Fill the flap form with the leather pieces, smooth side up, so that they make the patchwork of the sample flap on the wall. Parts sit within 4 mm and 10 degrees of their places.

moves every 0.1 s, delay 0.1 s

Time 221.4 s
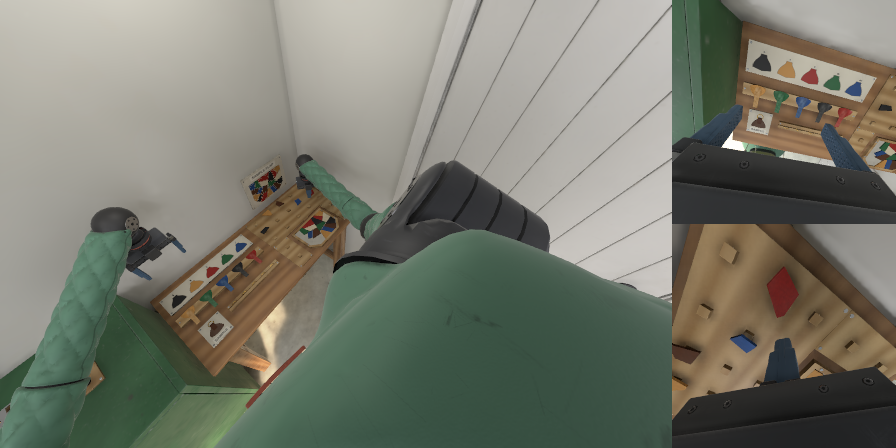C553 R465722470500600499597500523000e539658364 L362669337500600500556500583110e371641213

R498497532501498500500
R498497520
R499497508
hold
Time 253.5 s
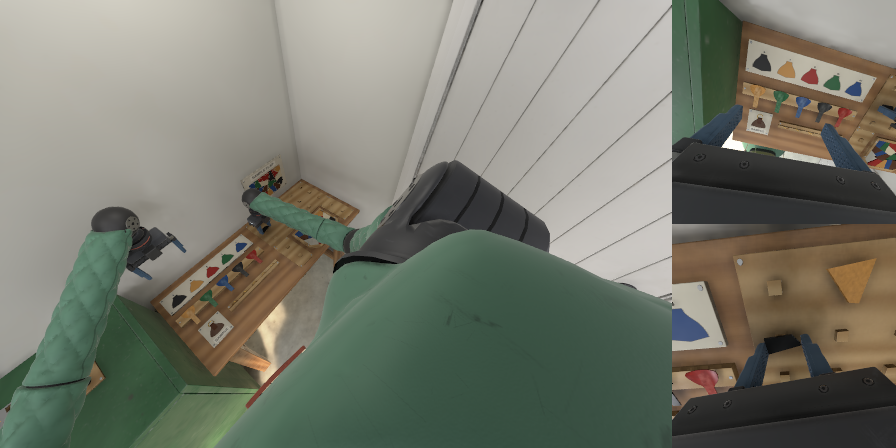C553 R414727415500600500547500588047e525665353 L362669337500600500556500583110e372641213

R521491494500494500500
R532495492500491500500
R544498489500488500500
R553498488500485500500
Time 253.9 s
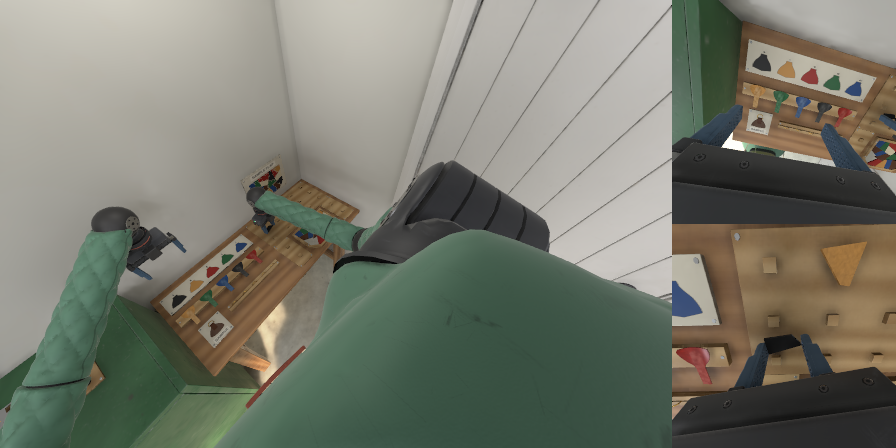C553 R423724413500600500539500592047e535665353 L362669337500600500556500583110e372641214

R555499487500484500500
R555499486500484500500
R555499486500484500500
R555499487500484500500e551484500
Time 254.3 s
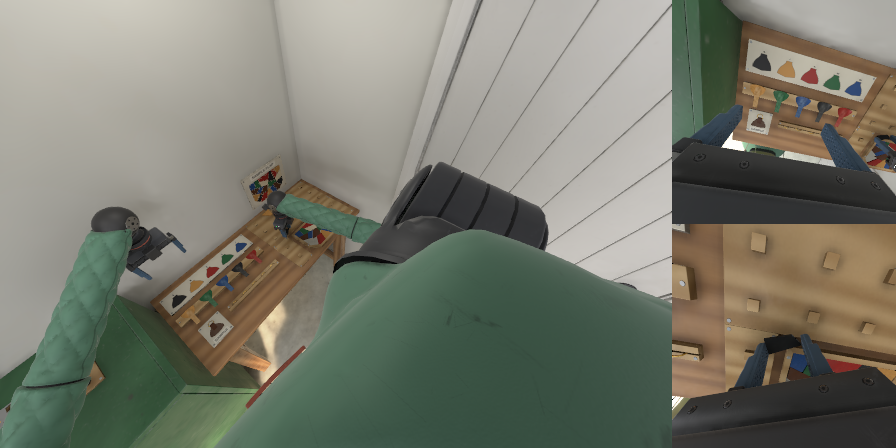C553 R445724408500600500517500599047e560662354 L362669337500600500556500583110e371641213

R553498487500485500500e548482500
R550499488499486500500e544480501
R542504490500488499500
R530510492500491499500
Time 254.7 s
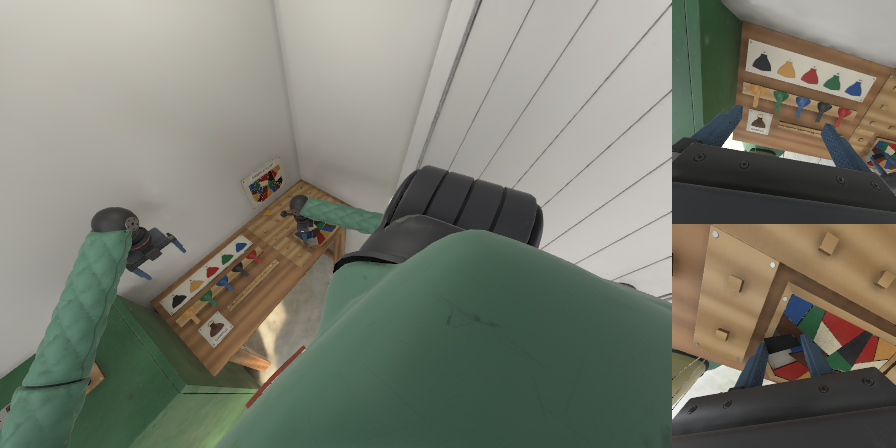C552 R468724403499600500494500600047e585653354 L362669337500600500556500583110e371641214

R519511494500494500500
R509507497
R503503498
hold
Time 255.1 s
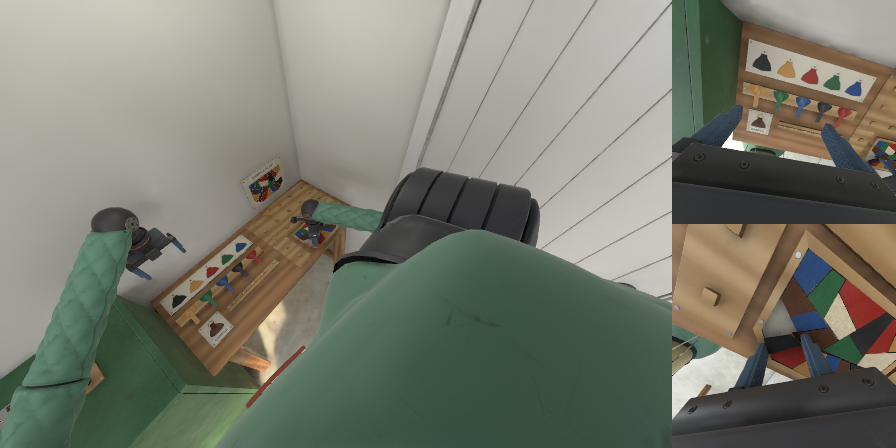C552 R477728401499600500485500599047e592650353 L361669337500600500556500583110e370641214

hold
hold
R501498499
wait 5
R500499499
